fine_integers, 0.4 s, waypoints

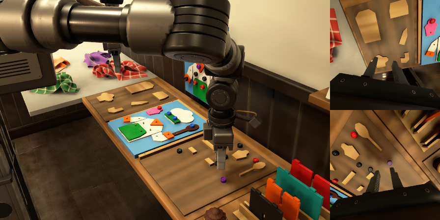R 500 -350 62, 0 0 -100, -38 -92 0, 29. L 365 262 149, 0 0 -100, -28 -96 0, 41. Base. Camera 153 -964 607, 27 83 -48, 94 -34 -6
49962,-34971,6230,-30777,6097,30,2863,36502,26210,14854,-31072,4481,41,4058,0,0,0

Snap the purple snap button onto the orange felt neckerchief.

50112,-36917,5122,-30931,5708,34,2863,36502,26219,14870,-31070,4486,40,4058,-11,0,-1
